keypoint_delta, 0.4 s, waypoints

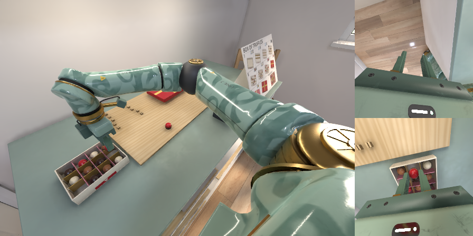R -232 369 283, -1 100 0, 77 1 -63, 25. L -518 351 -19, 0 100 0, 94 -1 34, 38. Base. Head -46 42. Camera 1239, 0 67 75, 100 0 0

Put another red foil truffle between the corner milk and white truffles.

R498514500505499497497499501 L500500500501499501501499500 E501500
